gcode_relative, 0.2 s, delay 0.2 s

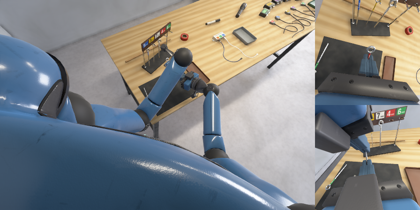R 570 134 123, 31 91 -29, 95 -31 2, 2. L 584 176 156, 41 34 -85, 83 -52 20, 2. Camera 85 25 772, 37 17 -91, 42 -91 0

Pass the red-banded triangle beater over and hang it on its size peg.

T1 G91 G1 X0.0 Y0.0 Z0.0 A0.0 B0.0 C0.0 S25.6
T2 G91 G1 X0.0 Y0.0 Z0.0 A0.0 B0.0 C0.0 S0.4
